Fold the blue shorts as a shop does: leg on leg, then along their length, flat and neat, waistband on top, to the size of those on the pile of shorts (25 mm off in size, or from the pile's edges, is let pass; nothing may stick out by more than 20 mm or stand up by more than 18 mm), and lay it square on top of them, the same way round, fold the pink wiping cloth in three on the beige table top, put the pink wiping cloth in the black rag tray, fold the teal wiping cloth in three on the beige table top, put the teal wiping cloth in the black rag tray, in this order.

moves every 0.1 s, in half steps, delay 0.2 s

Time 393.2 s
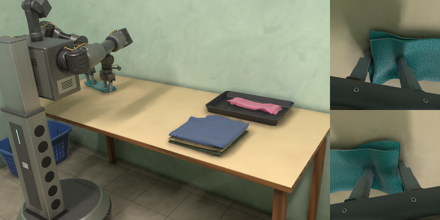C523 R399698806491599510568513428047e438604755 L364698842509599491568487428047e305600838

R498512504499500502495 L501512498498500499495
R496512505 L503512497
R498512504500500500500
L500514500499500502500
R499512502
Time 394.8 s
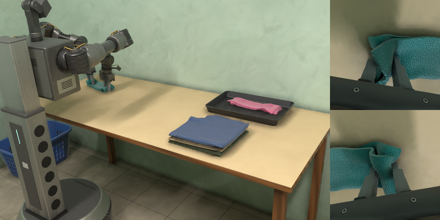C523 R397698808488598513568518428023e439605754 L366698840512598488568482429023e304601838

R496510505 L504510495
R498510504499500502490 L503510497498500499490
R498508504499500502490 L502510496497500501491
R499510502500500500492 L498512499499500502493
R499510502498500499492 L498512499499500502493
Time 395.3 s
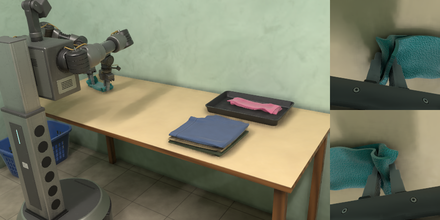C523 R396698809486598514567520429017e440605754 L367698840514598487568481429013e304601838

R499510502498500499493 L498512499499500502493
R499510502498500499493 L497512501499500502494
R499512502498500499493 L497512501499500502494
L497512501499500502494
R499510502
hold
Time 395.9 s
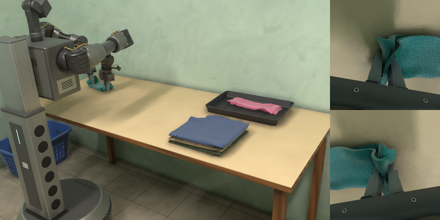C523 R396698809486598514567520429013e439605754 L368698840514598487567481429011e304601838

L496512500
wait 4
R500502500500498500509 L496504500499500502509
R500492500500498500506 L495494502499500502506
R500484500 L497486503
R500478500500500500490 L497478503498498499492
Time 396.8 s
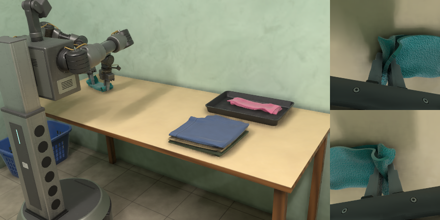C523 R397697809486598514568520429014e440605754 L367697840513598486567481429013e304601838

R501474498500500500495 L498472499498498499495
R501470498 L500470500
R500470500 L502470501
R500472500502500501494 L500472500498500499494
R500472500 L500474500
